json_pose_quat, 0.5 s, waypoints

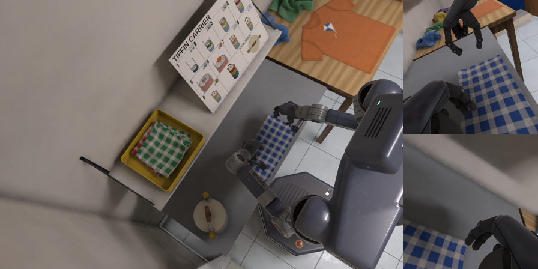R 346 -212 102, 7 9 -99, 98 -18 5, 46, tips 15 17 124, 24 77 125, 6 78 125, -10 40 66, -21 39 60. L 364 -4 88, -18 -8 -98, -20 98 -4, 46, tips 15 -17 124, 24 -77 125, 7 -78 126, -10 -40 66, -21 -40 59. Base. Camera 206 372 1484, 29 -21 -93, -82 -56 -13
{"right": {"position": [0.346, -0.212, 0.102], "rotation": [0.012, -0.766, -0.640, -0.052], "gripper": 0.046, "thumb": [0.015, 0.017, 0.124], "index": [0.024, 0.077, 0.125], "middle": [0.006, 0.078, 0.125], "ring": [-0.010, 0.040, 0.066], "little": [-0.021, 0.039, 0.060]}, "left": {"position": [0.364, -0.004, 0.088], "rotation": [0.095, 0.100, -0.990, 0.029], "gripper": 0.046, "thumb": [0.015, -0.017, 0.124], "index": [0.024, -0.077, 0.125], "middle": [0.007, -0.078, 0.126], "ring": [-0.010, -0.040, 0.066], "little": [-0.021, -0.040, 0.059]}, "base": [0.000, 0.000, 0.000]}

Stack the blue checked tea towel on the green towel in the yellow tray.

{"right": {"position": [0.326, -0.138, 0.082], "rotation": [0.005, -0.893, -0.442, -0.078], "gripper": 0.049, "thumb": [0.015, 0.014, 0.124], "index": [0.024, 0.079, 0.125], "middle": [0.007, 0.079, 0.125], "little": [-0.021, 0.039, 0.059]}, "left": {"position": [0.384, -0.042, 0.068], "rotation": [0.106, -0.019, -0.994, 0.023], "gripper": 0.048, "thumb": [0.015, -0.015, 0.124], "index": [0.024, -0.080, 0.125], "middle": [0.007, -0.079, 0.126], "little": [-0.022, -0.040, 0.059]}}
